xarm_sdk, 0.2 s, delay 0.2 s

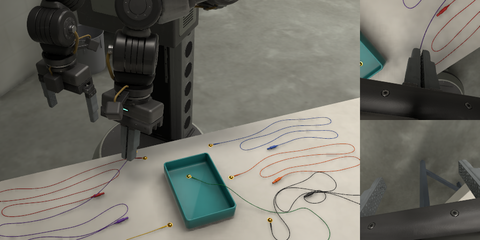R 503 100 54, 0 0 -100, 0 100 0, 110. L 577 302 68, 25 -1 -97, -5 -100 0, 2. Camera 1000 625 607, -68 -34 -65, -45 90 0
right.set_servo_cartesian([503.3, 99.5, 53.8, -180.0, 0.0, -179.9])
right.set_gripper_position(850)
left.set_servo_cartesian([577.3, 302.1, 67.8, -179.8, -14.4, -2.9])
left.set_gripper_position(16)

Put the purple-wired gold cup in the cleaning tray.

right.set_servo_cartesian([503.0, 100.2, 53.8, -179.9, 0.0, -179.9])
left.set_servo_cartesian([575.8, 392.5, 70.1, -179.8, -14.5, -20.6])
left.set_gripper_position(36)
